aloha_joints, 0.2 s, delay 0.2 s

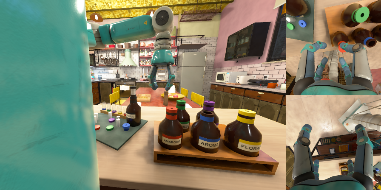R joints 80 87 -49 133 116 -99 -22, 306 -297 304, 0 0 -100, 0 100 0, 126, tips 0 -73 123, 72 0 123, 0 72 123, -72 0 123. L joints 76 89 -60 121 -75 92 49, 373 355 255, 0 -1 -100, 100 -3 0, 49, tips 0 31 123, 31 0 123, 0 -31 123, -31 0 123. Torso joints 448. Base. Head 59 12. Camera 125 80 296, 51 84 -20, 86 -52 0
[1.324, 1.559, -1.045, 2.106, -1.301, 1.609, 0.848, 0.39, 0.000, 0.031, 0.123, 0.031, 0.000, 0.123, 0.000, -0.031, 0.123, -0.031, 0.000, 0.123, 1.404, 1.517, -0.853, 2.317, 2.029, -1.725, -0.376, 1.00, 0.000, -0.073, 0.123, 0.072, 0.000, 0.123, 0.000, 0.072, 0.123, -0.072, 0.000, 0.123, 0.448, 0.000, 0.000, 0.000, 1.028, 0.202]

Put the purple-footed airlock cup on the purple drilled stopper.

[1.211, 1.814, -1.026, 2.022, -1.254, 1.571, 0.478, 0.34, 0.000, 0.029, 0.123, 0.029, 0.000, 0.122, 0.000, -0.029, 0.123, -0.029, 0.000, 0.123, 1.403, 1.518, -0.853, 2.317, 2.029, -1.725, -0.376, 1.00, 0.000, -0.073, 0.123, 0.072, 0.000, 0.123, 0.000, 0.072, 0.123, -0.072, 0.000, 0.123, 0.448, 0.000, 0.000, 0.000, 1.028, 0.202]
